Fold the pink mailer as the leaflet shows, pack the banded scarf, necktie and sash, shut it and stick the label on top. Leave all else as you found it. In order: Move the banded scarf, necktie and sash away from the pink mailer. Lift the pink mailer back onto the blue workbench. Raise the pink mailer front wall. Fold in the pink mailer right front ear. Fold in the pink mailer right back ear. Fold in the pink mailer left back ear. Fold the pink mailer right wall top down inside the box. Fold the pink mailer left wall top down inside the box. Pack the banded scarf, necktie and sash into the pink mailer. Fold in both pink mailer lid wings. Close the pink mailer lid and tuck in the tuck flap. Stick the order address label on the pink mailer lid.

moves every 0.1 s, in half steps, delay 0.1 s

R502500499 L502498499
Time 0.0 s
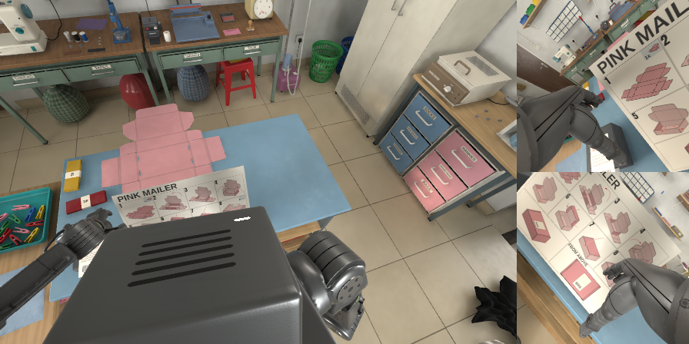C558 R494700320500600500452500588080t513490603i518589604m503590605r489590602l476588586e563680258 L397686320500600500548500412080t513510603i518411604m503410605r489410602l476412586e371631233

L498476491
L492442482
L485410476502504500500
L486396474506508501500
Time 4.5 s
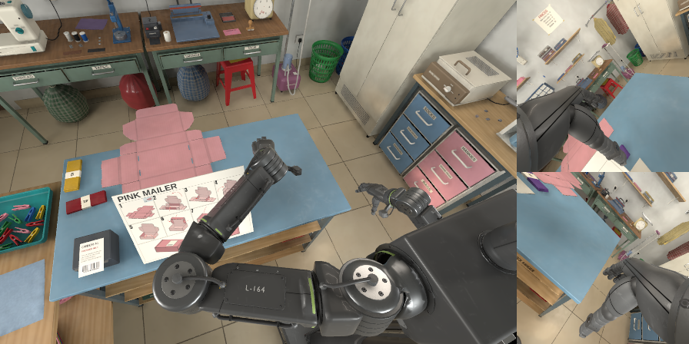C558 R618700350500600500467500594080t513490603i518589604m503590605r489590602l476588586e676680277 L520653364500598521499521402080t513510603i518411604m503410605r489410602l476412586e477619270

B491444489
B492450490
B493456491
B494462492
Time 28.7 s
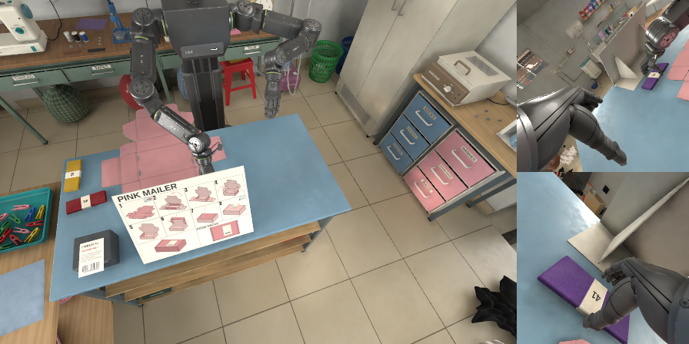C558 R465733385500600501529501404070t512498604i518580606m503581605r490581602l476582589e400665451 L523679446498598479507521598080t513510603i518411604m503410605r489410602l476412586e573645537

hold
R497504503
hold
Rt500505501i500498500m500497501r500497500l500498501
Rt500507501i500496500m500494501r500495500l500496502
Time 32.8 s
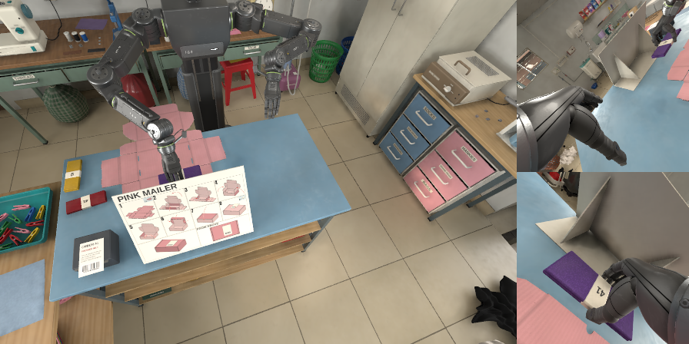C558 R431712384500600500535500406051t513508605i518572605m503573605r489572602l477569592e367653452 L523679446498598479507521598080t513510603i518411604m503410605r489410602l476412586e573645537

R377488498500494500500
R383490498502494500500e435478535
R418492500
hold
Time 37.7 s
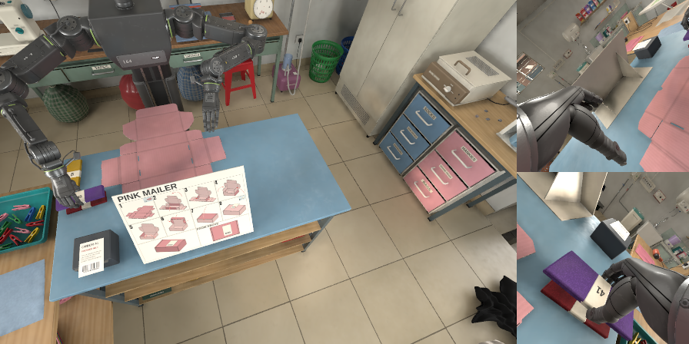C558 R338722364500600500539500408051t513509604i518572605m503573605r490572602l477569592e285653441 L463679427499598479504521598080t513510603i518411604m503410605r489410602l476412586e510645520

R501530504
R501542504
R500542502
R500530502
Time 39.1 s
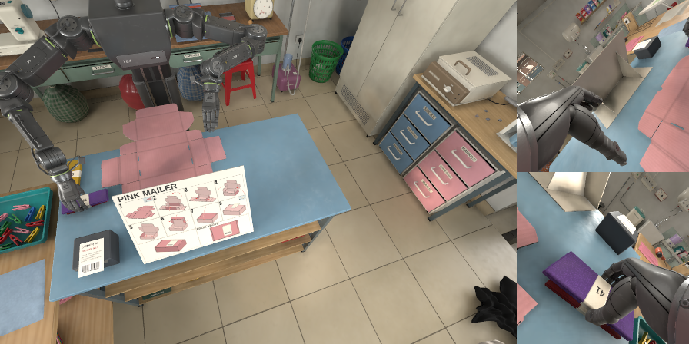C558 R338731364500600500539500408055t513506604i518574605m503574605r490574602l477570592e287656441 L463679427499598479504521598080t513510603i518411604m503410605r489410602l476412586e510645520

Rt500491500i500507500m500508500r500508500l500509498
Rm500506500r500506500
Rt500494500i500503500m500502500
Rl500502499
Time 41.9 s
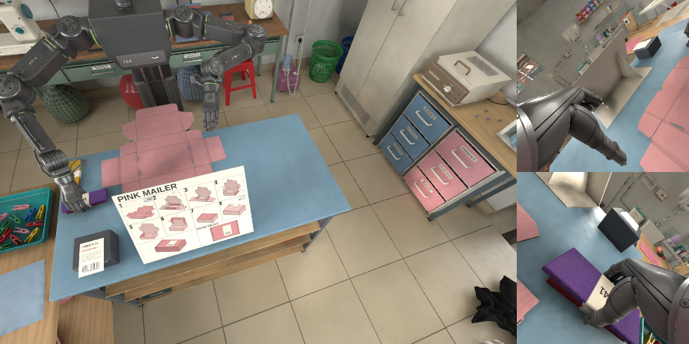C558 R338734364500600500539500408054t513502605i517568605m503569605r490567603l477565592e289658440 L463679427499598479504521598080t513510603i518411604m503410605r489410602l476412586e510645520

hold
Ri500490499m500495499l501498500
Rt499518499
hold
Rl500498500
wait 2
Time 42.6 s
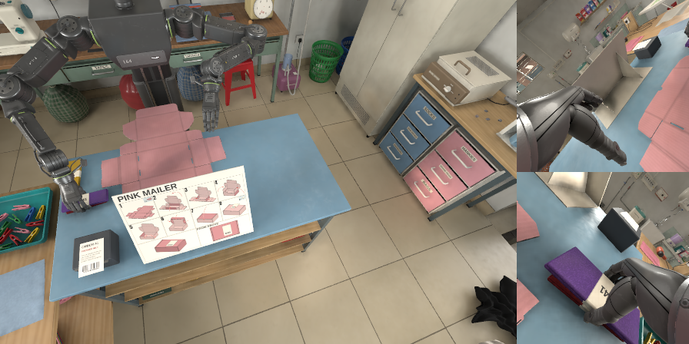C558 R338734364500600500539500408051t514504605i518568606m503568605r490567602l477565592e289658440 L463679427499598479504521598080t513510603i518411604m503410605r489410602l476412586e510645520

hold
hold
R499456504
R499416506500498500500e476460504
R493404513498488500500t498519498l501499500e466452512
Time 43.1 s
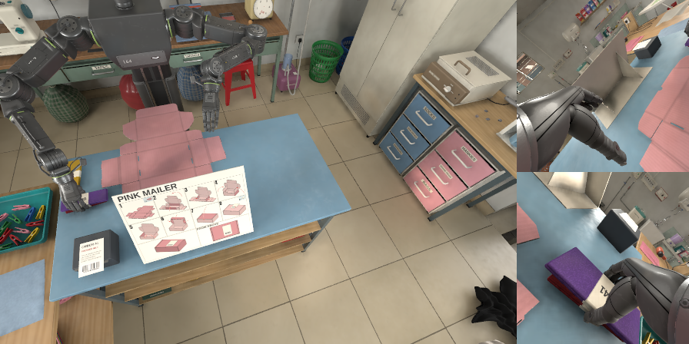C558 R338729364500600500539500408051t514504605i518568606m503568605r490567602l476565592e287655441 L463679426499598480504521598080t513510603i518411604m503410605r489410602l476412586e510645520

R484426523500476500500
R478458530500466500500
R474480531502460500500
R473490532500458500500
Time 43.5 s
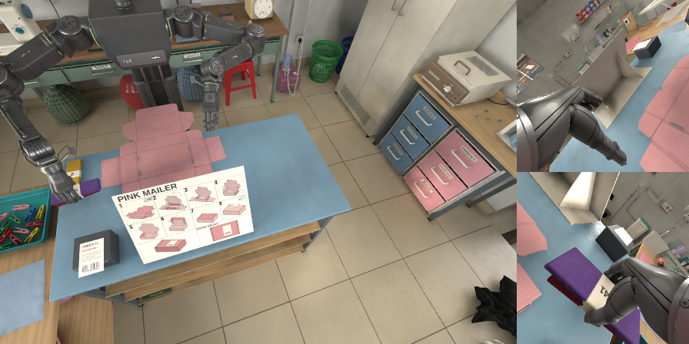C558 R335719368500600500552500414051t513504605i518568606m503568605r490567602l477565591e282650443 L463679427499598479504521598080t513510603i518411604m503410605r489410602l476412586e510645520

R473494532500458498500
R475496535500458498500
R475496535500458500500
R475496535500458500500
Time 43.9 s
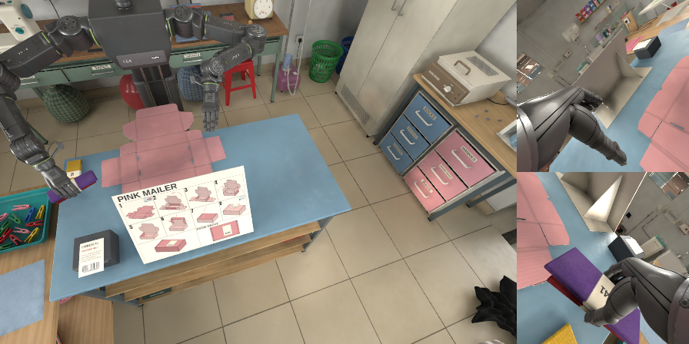C558 R331719373500600500571500430051t513504604i518568606m503568605r490567602l477565591e278649447 L463679427499598479504521598080t513510603i518411604m503410605r489410602l476412586e510645520

R473496532502460500500
R473496532502460499500
R475496533500460498500
R475496533500458498500
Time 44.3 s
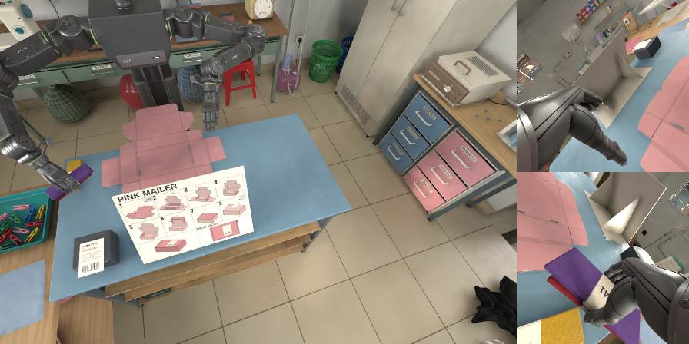C558 R326718378500600500586500449051t513504604i518568606m503568605r490567602l477565591e275649450 L463679427499598479504521598080t513510603i518411604m503410605r489410602l476412586e510645520

R475496533500458500500
R475496533500458500500
R475496533500460500500
R475496535500460500500
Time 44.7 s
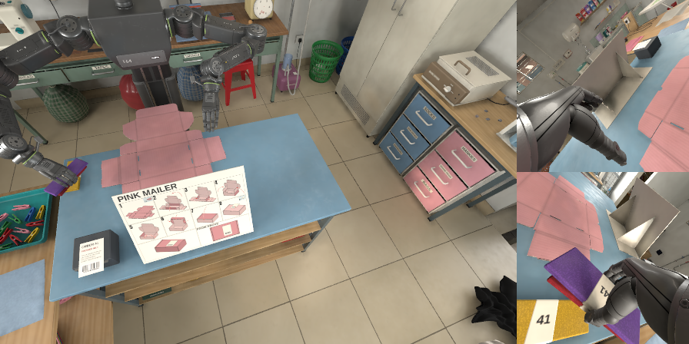C558 R322718384500600499596499472051t513504604i518568606m503568605r490567602l477565591e274649453 L463679427499598479504521598080t513510603i518411604m503410605r489410602l476412586e510645520

R473496534502460500500
R475496533502460500500
R475496533502458500500
R475496533500458500500
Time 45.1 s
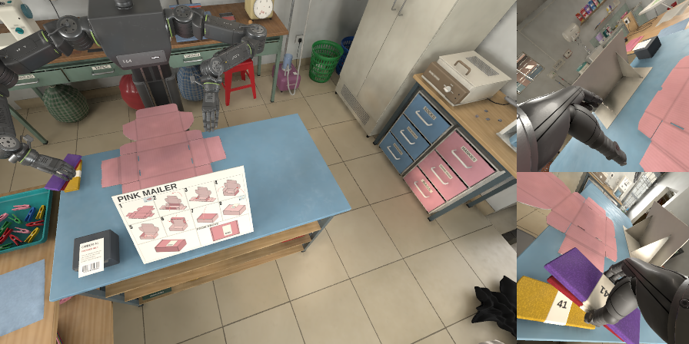C558 R318718389501600500600499496051t513504604i518568606m503568605r490567602l477565591e273649454 L463679427499598479504521598080t513510603i518411604m503410605r489410602l476412586e510645520

R475500533500460500500
R478516532500464500500
R481532526501470502500e508506492
R487530517501480502500
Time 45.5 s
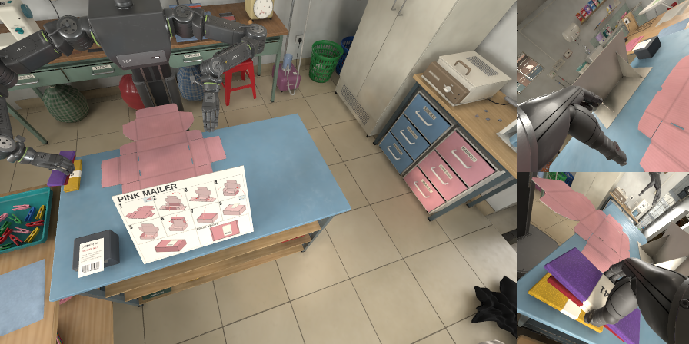C558 R313720395501600500598499521051t513504604i518568606m503568605r490567602l477565591e273650454 L463679427499598479504521598080t513510603i518411604m503410605r489410602l476412586e510645520

hold
R499504504500496500500
hold
hold
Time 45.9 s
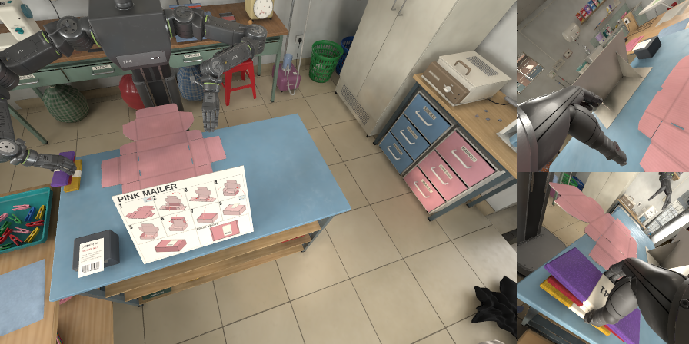C558 R313723396500600500597500526051t513504604i518568606m503568605r490567602l477565591e273650453 L463679427499598479504521598080t513510603i518411604m503410605r489410602l476412586e510645519

hold
R501514504
R503528505
R503542505
R503542505
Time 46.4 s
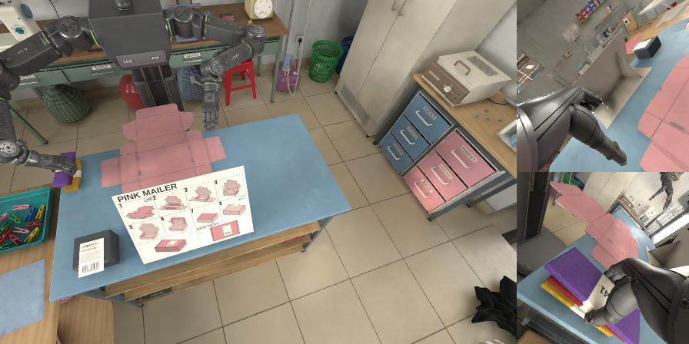C558 R313725396500600500597500526051t513504604i518568606m503568605r490567602l477565591e274651453 L463679427499598479504521598080t513510603i518411604m503410605r489410602l476412586e510645519

R501530504
hold
hold
hold
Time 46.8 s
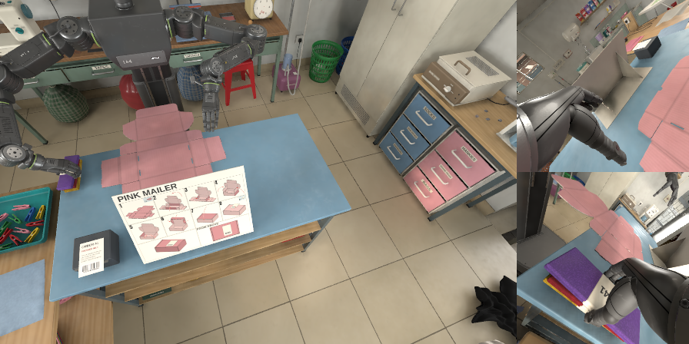C558 R313731397500600500597500526051t513504604i518568606m503568605r490567602l477565591e275654452 L463679426499598479504521598080t513510603i518411604m503410605r489410602l476412586e510645519

Rt498514499i499493499m501496499r500498500l501499500
Rt499505500i500498500m500499500r500499500
Rt500499500i500501500m500501500r500501500l500501500
Ri500502500m500502500l500502500
Rt500499500i500502500m500502500r500502500l500503500
Rt500498500i500503500m500503500r500503500l500503500
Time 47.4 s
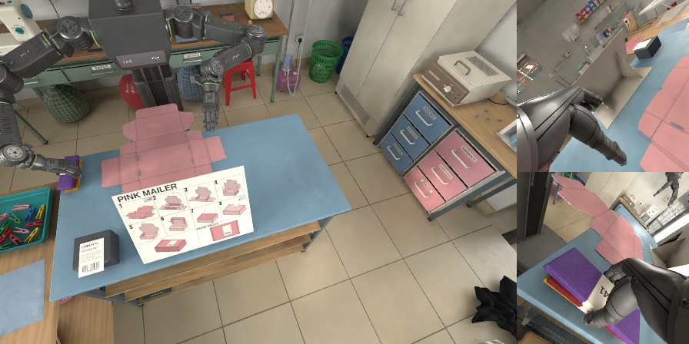C558 R313731397500600500597500526055t513502604i517569606m503569605r490569602l477566592e275654452 L463679426499598479504521598080t513510603i518411604m503410605r489410602l476412586e510645519

Rt500495500i500507500m500507500r500507500l500507500
Rt500493500i500511500m500511500r500512500l500513498
Rt500497500l500512497
Rt500501500
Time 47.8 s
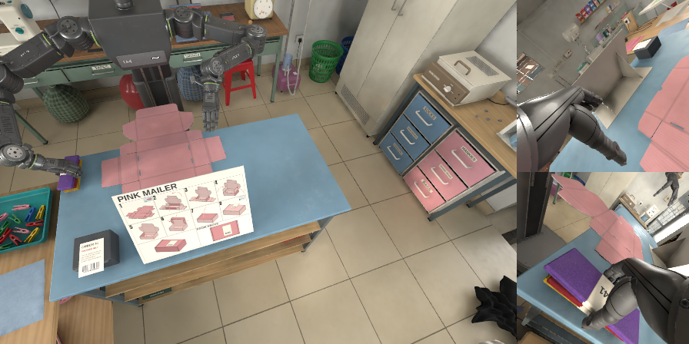C558 R313731397500600500597500526070t513496604i518579606m503578605r490578602l476578591e275654452 L463679427499598479504521598080t513510603i518411604m503410605r489410602l476412586e510645519

Rm500501500
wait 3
R501502502
R501512502
R501524502
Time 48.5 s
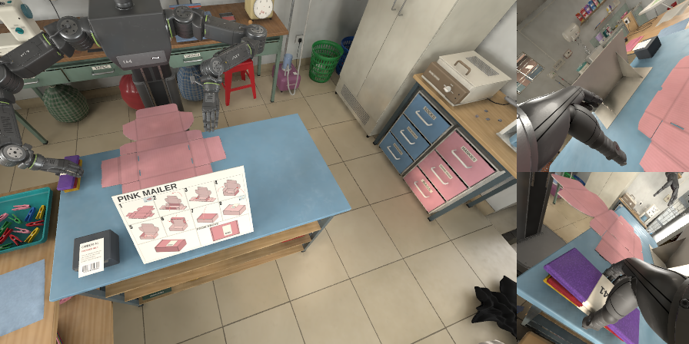C558 R313731397500600500597500526070t513498604i518581606m503581605r490582602l477579590e275654452 L463679427499598479504521598080t513510603i518411604m503410605r489410602l476412586e510645519

R500522502
hold
R500502502
hold
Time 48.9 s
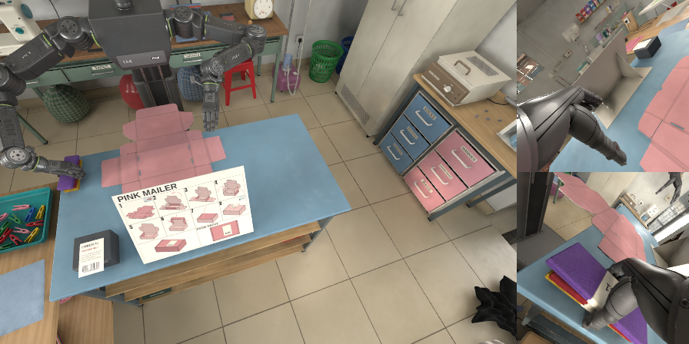C558 R313734397500600500597500526070t513498604i518581606m503581605r490582602l477579590e276655451 L463679426499598479504521598080t513510603i518411604m503410605r489410602l476412586e510645519

hold
Rt500506500i500496500m500495500r500495500l500494502
hold
Rt500505500m500495500r500495500l500495501
Rt499500500i500496500m500495500r500495500l499501500
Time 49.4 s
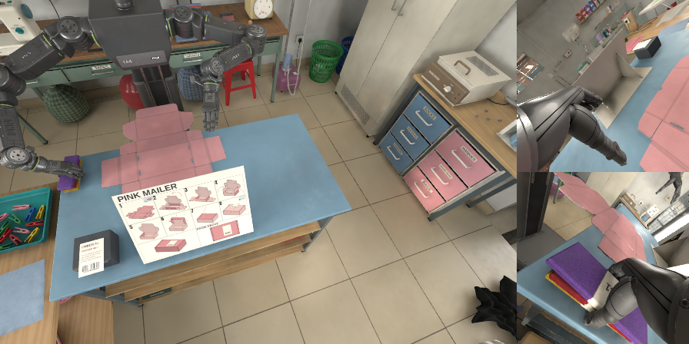C558 R313734397500600500597500526062t513502604i517577606m503577605r490577602l477572592e276655451 L463679427499598479504521598080t513510603i518411604m503410605r489410602l476412586e510645519

Rt500499500m500495500r500495500l499504499
Ri500496500m500495500r500495500
Ri500496500m500495500r500495500
Ri500496500m500499500r500495500
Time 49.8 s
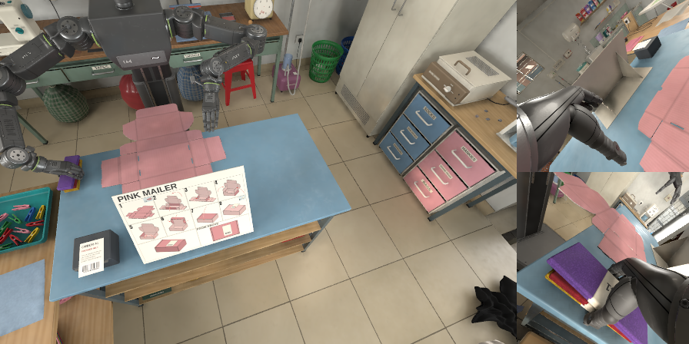C558 R313734397500600500597500526059t513501604i517573606m503572605r490572602l476575592e276655451 L463679427499598479504521598080t513510603i518411604m503410605r489410602l476412586e510645519

Ri500496500m500501500r500495500
Ri500496500r500498500
Ri500496500r500501500
Ri500499500r500501500
Rt500509501i500498500m500498500r500499500
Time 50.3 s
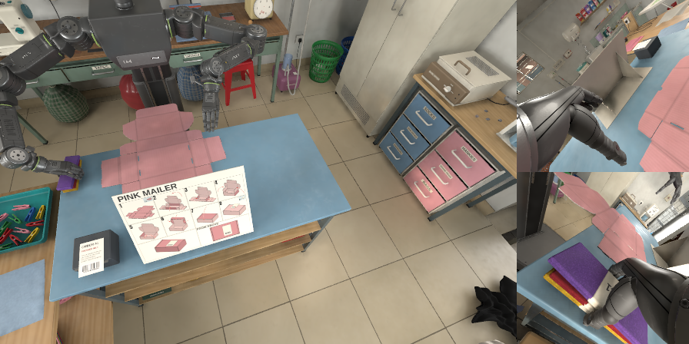C558 R313734397500600500597500526057t513501604i517569606m503572605r490569602l476575592e276655451 L463679427499598479504521598080t513510603i518411604m503410605r489410602l476412586e510645519

Rt500516500i500494499m500496499
Rt501521499i500491499m500494499r500498500l500499500
Rt501518499i500490499r500497500
Rt501518499i500488499m500495500
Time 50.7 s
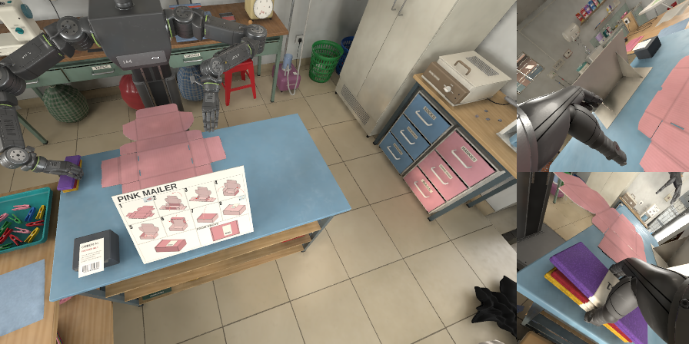C558 R313734397500600500597500526051t513505605i518569605m503569605r490569602l477574592e276655451 L463679426499598479504521598080t513510603i518411604m503410605r489410602l476412586e510645519

Rl500499500
hold
Rt500519498r500497499
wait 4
Lt500501500i500499500
Lt500506498i500493497m500496498r500498499
Lt499513493i500486492m500490494r500492496l500496497
Lt500517489i500482488m500484490r500489493l499492495
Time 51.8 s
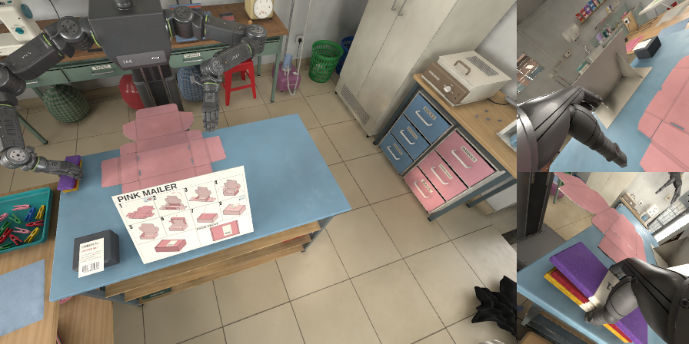C558 R313734397500600500597500526051t513505605i518568606m503569605r489568602l477573592e277655451 L463679427499598479504521598080t512516601i518405602m503406603r489407601l476412585e510645519

Lt499514489i500485488m500484489r500483488l498486488
Lt499509492m500489492l498485486
Li500496495m500494495r500491493
Lt499502498i500498497l499495494
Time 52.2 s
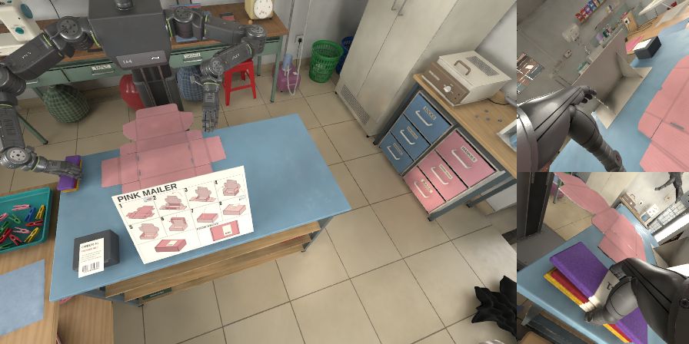C558 R313734397500600500597500526051t513505605i518568606m503569605r489568602l477573592e277655451 L463679427499598479504521598080t511531590i518391591m503390592r489391589l475396572e510645519

hold
R500476502 L487506501500508500500
R500434502 L466520498502522499500t501500500
R506394500500502500500 L446532495505534497500
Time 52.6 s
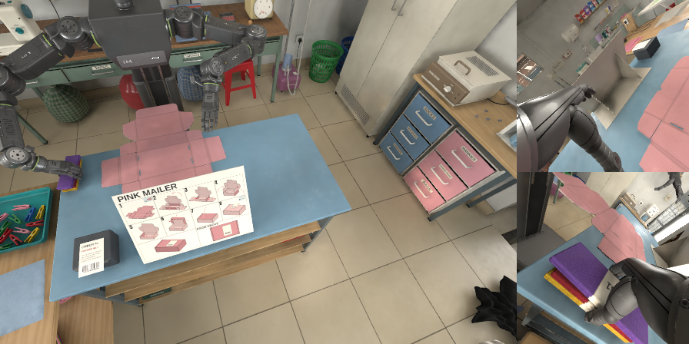C558 R313732397500600500597500526051t513505605i518568606m503569605r489568602l477573592e276655451 L462680426499598480506520598080t511531589i518390589m503389591r489389588l474395570e510645519

R515374498500508500500 L434536494505542495500t502500500
R533376494500516500500 L432538493505542495500
R553384486500524500500 L432538493505544495500
R571396481500532500500e500472494 L432540493505544497500
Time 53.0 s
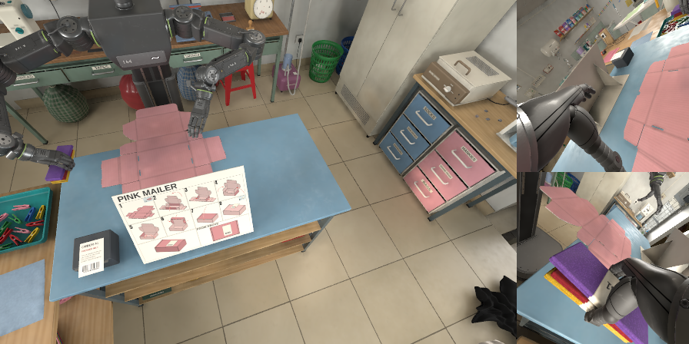C558 R316712396500600500598500520051t513505605i518568606m503569605r489568602l477573592e272648455 L451686425497599484530516594080t513531589i518390589m503389591r489389588l474395570e508648513

R582406477500536500500e505476489 L432540493505544497500
R588414477500540498500 L432538493505542497500
R590416477500540498500 L431538495505542495500
R574432484499534498500 L431538495505542495500
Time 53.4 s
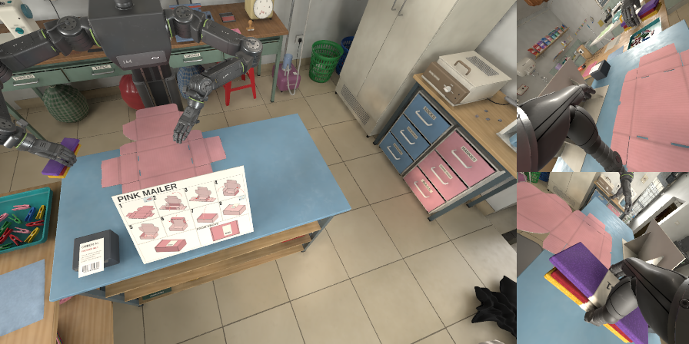C558 R330696391500600500600500499051t513505605i518568606m503569605r489568602l477573592e272643454 L439693424496599488554512584080t513531589i518390589m503389591r489389588l474395570e505651504

R546456491 L429538495505544497500e468512438
L430538493505544497500
L430538493505544497500
L430540493505542495500
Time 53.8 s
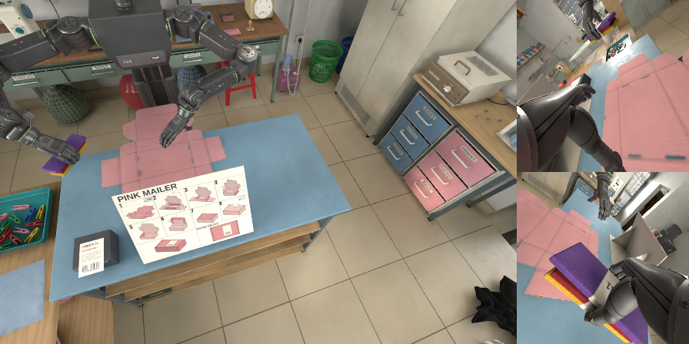C558 R338689389500600500599500487051t513505605i518568606m503569605r489568602l477573592e273642451 L427700422496600493574508567080t513531589i518390589m503389591r489389588l474395570e500654494

L432538493505542495500
R501498502 L431542495505542495500
L431550495505542497500
L439568495505538497500
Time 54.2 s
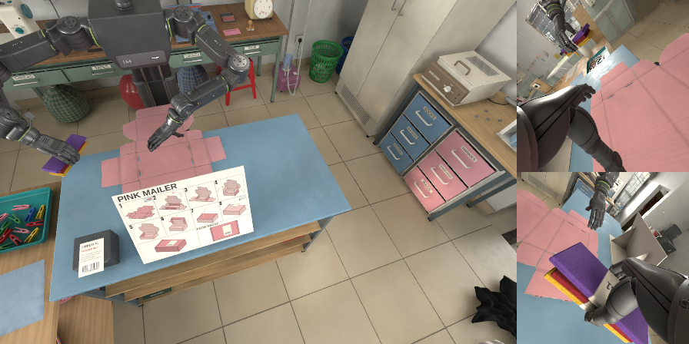C558 R337689389500600500599500487051t513505605i518568606m503569605r489568602l477573592e273642451 L415708421498600497589503546080t513531589i518390589m503389591r489389588l474395570e492657484

L451590496502530499500
L469608499502520499500e451550480
L485618500e460554494
L497600503e471544501
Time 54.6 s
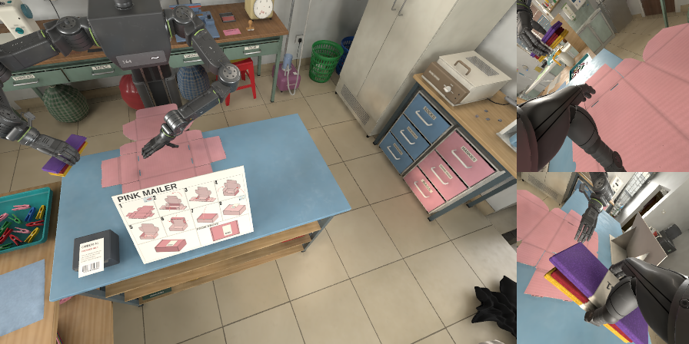C558 R337690389500600500599500487051t513505605i518568606m503569605r489568602l477573592e273642451 L407724420498600500595501530080t513531589i518390589m503389591r489389588l474395570e482665477

L501562504
hold
hold
hold
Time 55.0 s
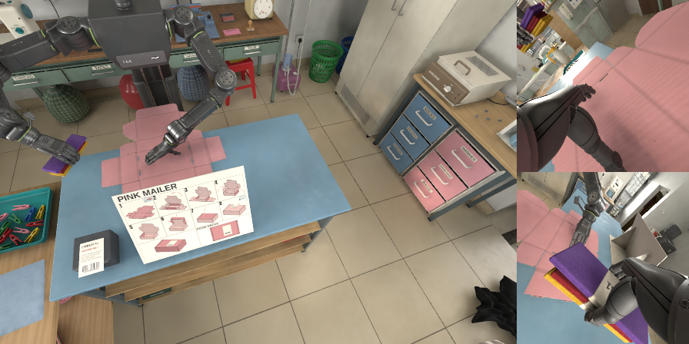C558 R338689389500600500599500487051t513505605i518568606m503569605r489568602l477573592e273642451 L406734420499600500596501529080t513531589i518390589m503389591r489389588l474395570e478670477

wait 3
R503498505 L504498501
hold
hold
L503498503
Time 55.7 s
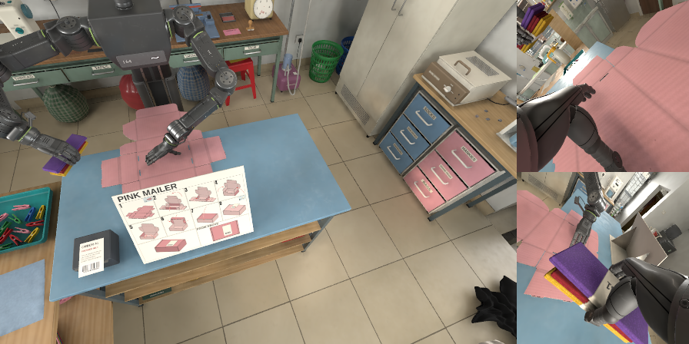C558 R338690389500600500599500487051t513505605i518568606m503569605r489568602l477573592e273642451 L407734420499600500595501530080t513531589i518390589m503389591r489389588l474395570e479670477

hold
R501496502
L501500504
L501510504498500500500
L502518507
L502516507
hold
